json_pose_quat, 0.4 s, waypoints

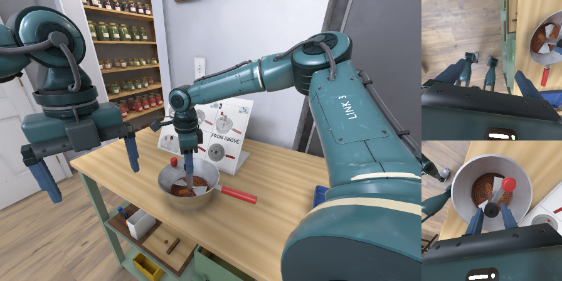R 499 -292 125, -1 0 -100, 90 -43 -1, 38. L 412 -60 251, 0 0 -100, 0 -100 0, 110. Base. Camera 100 -57 453, 69 -56 -47, -63 -78 0
{"right": {"position": [0.499, -0.292, 0.125], "rotation": [0.003, -0.847, -0.532, 0.003], "gripper": 0.038}, "left": {"position": [0.412, -0.060, 0.251], "rotation": [0.000, -1.000, 0.000, 0.000], "gripper": 0.110}, "base": [0.000, 0.000, 0.000]}

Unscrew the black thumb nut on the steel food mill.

{"right": {"position": [0.499, -0.291, 0.125], "rotation": [-0.001, -0.992, -0.126, 0.007]}}
